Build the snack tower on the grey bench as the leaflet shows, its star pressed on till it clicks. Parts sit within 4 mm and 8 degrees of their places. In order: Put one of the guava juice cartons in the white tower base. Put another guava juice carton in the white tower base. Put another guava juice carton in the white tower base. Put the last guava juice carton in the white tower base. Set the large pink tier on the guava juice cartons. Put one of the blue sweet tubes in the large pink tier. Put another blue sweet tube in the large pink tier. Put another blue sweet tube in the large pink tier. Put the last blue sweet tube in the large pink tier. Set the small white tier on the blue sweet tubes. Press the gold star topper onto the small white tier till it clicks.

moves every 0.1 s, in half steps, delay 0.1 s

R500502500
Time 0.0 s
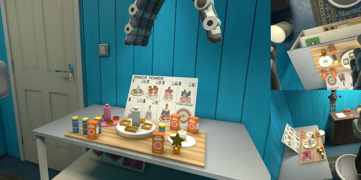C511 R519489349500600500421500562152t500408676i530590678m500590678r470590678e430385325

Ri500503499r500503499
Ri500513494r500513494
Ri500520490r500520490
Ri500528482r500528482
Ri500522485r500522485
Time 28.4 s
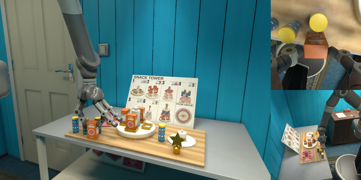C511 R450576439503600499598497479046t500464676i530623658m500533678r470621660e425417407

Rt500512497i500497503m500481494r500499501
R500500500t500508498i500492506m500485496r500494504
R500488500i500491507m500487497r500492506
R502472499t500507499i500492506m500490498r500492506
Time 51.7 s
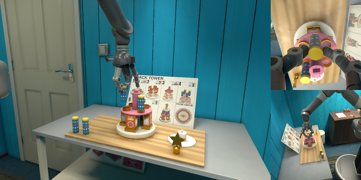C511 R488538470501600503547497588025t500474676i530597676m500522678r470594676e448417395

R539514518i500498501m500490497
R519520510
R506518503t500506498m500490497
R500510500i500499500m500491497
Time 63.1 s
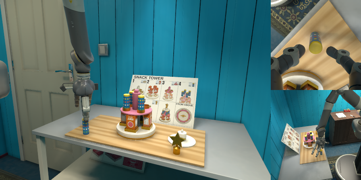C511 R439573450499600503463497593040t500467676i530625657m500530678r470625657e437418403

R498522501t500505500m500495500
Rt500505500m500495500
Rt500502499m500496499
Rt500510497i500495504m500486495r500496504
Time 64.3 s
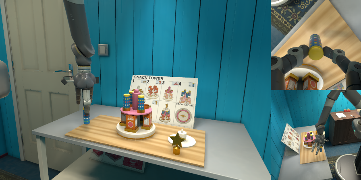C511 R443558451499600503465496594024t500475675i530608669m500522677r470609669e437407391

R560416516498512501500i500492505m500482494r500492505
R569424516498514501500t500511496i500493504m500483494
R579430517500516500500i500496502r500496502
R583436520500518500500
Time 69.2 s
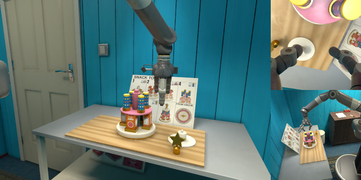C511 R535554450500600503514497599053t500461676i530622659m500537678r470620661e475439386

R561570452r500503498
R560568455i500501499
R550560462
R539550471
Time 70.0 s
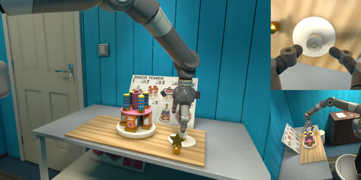C511 R553575436500600503514497599053t500461676i530624657m500537678r470624658e485458382

hold
hold
R500518500
R500534500
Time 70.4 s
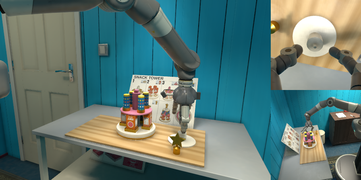C511 R553576436501600503514497599053t500461676i530624657m500537678r470624658e485458382

R500538500
R501530502t500504500m500496500
R498528501t500511500m500489500
R500528500t500507499i500498502m500489498r500499500
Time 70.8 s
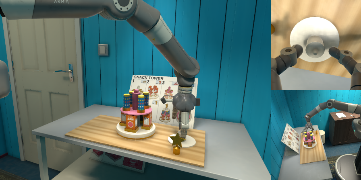C511 R553584436500600503514497599047t500464676i530624657m500534678r470624658e485464383

R500518500t500502500i500501500m500498500r500501499
R500508500t500501500m500499500
Rt500512497i500497503m500483495r500501499
Rt500523492i500493506m500465486r500497502
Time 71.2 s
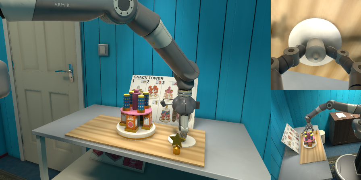C511 R553586436501600503514497599036t500468675i530625657m500528677r470622659e486466383

Rt500529489i500493506m500457480r500493506
R500500500t500527490i500492506m500461482r500492506
R500496500i500492506m500463483r500494504
R500486500t500524492i500492506m500465485r500495503
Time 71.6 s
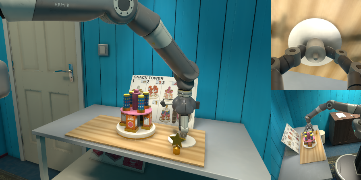C511 R553586436501600503514497599033t500470675i530615665m500526677r470612667e485465383

R500472500t500523492i500492505m500467486r500494504
R500452500t500522493i500492505m500468487r500492505
R497432499498500501500t500521493i500492505m500469487r500492505
R494414501t500520493i500492505m500470488r500495503
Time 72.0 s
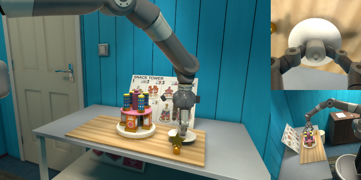C511 R553575436501600503514497599033t500470675i530606671m500526677r470604672e484457382

R486402507i500492504m500471489r500497501
R475400513t500519494i500495502r500498501
R464404517i500497501m500472489r500498501
R450410521i500496501r500496502
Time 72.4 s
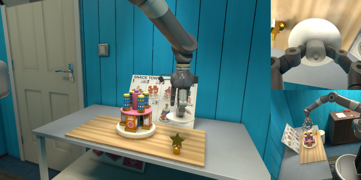C511 R548553438501600503514497599033t500470675i530598675m500526677r470601674e479440381

R441416526501498502500t500518494r500497501
R432426533i500497501m500473490
R425436534r500498500
R418446538498498501500r500497501
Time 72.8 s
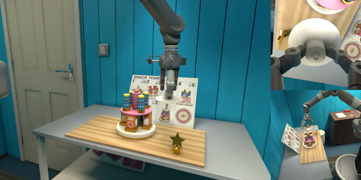C511 R533536445501600504513496599033t500470675i530595676m500526677r470597675e469424381

R415450540e454452503
R411456542e457458504
R413462541
R417474539
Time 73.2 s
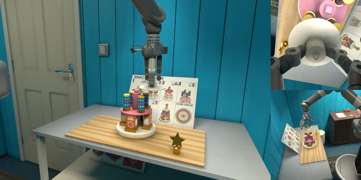C511 R514526454501600503512497599033t500470675i530595676m500526677r470595676e459414382

R422486536
R442508528498498501500
R464528517
R484532508
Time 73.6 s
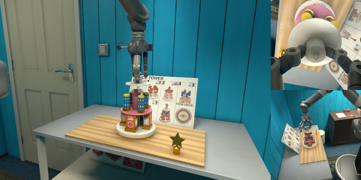C511 R501527461501600502512498599033t500470675i530595676m500527677r470595676e453412386

R495522503
R500512500
R500504500503500501500
hold
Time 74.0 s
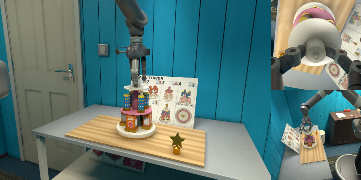C511 R500530461501600503512497599033t500470675i530595676m500527677r470595676e454413386

hold
R499504498
R500510500
R500512500
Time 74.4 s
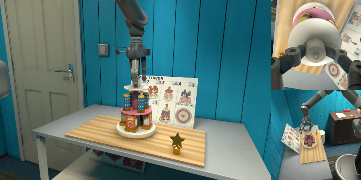C511 R500531461500600503512497599033t500470675i530595676m500527677r470595676e454414386

R500514500
R499514498
R500514500
hold
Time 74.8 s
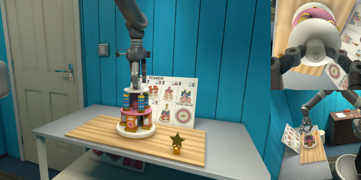C511 R500533461500600503512497599033t500470675i530595676m500527677r470595676e455415387

R500504500
hold
hold
R500508500
R500514500
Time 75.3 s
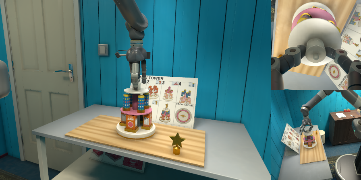C511 R501534461500600503512497599033t500470675i530595676m500527677r470595676e455415387

R499514498
R500508500t500513496m500480493
Rt500504499m500493498
R500502500t500499500m500501500
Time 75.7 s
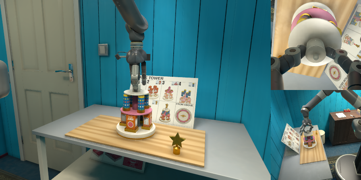C511 R500536461500600503512497599035t500469675i530595676m500527677r470595676e455416387

R500500500t500498500m500502500
R500496500t500497500m500503500
R500482500t500496500m500504500
R502464499t500503500i500530482m500494499r500529481
R505444493t500516496i500524486m500476493r500524486
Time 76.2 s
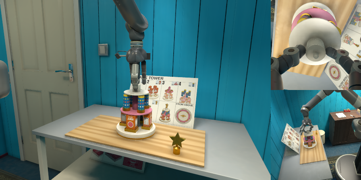C511 R501532461501600503512496599042t500466675i530595676m500531677r470595676e454414386

R513436482500502500500t500527491i500513493m500460483r500513493
R533462456502506499500t500503501i500511492m500500502r500511492
R555502433503510501500t500499502i500507495m500505504r500506495
R563536426503510501500t500491505i500508493m500520510r500508493
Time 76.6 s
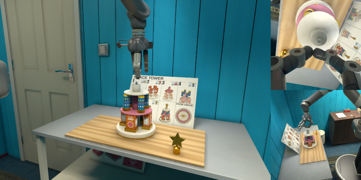C511 R504522456501600504514496599000t500483671i530617664m500504669r470617664e453409381

R560554428503510501500
R554560431502510499500m500507502r500504496
R554560431504510498500i500501499
R554562431504510498500
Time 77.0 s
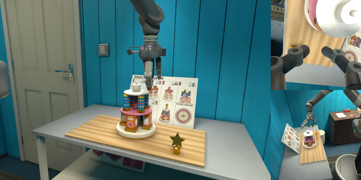C511 R519533438502600507522493597025t500475676i530625657m500523678r470622660e462411373

R557562432504510498500r500503497
R555562433502510499500
R553562434504510498500
R552564435504510498500
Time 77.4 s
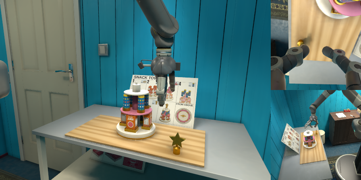C511 R529545425503600508529491595026t500475676i530625657m500523678r470621660e468416369

R547566439502508499500r500503497
R537564454502506499500
R526556468502506499500
R514542484r500503497
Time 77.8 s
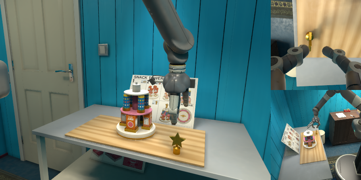C511 R540561411503599510535489593026t500475676i530625657m500523678r470620661e479426364

R505528493
R501514497r500503497
R500506500r500503497
Rr500503497
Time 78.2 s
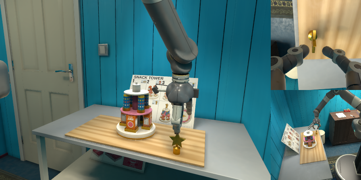C511 R541566409504599510536489593026t500475676i530625657m500523678r470619662e480428364

Rr500503497
R500504500
R500516500502500499500
R500534500
